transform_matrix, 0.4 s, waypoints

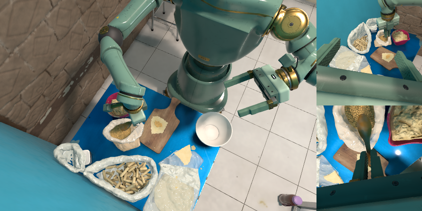R 610 -111 133, 5 -5 -100, -62 -79 1, 8. L 477 173 356, 64 -69 -33, -76 -52 -39, 110. Camera 789 111 902, -32 -20 -93, -47 88 -3
right matrix: 0.784 -0.619 0.048 0.610 -0.617 -0.786 -0.046 -0.111 0.066 0.006 -0.998 0.133; gripper: 0.008
left matrix: -0.096 -0.764 0.638 0.477 -0.501 -0.517 -0.694 0.173 0.860 -0.387 -0.333 0.356; gripper: 0.110

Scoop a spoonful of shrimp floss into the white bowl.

right matrix: 0.781 -0.619 -0.086 0.620 -0.616 -0.786 0.062 -0.119 -0.105 0.004 -0.994 0.103; gripper: 0.000
left matrix: -0.097 -0.764 0.638 0.477 -0.502 -0.516 -0.694 0.173 0.859 -0.388 -0.333 0.356
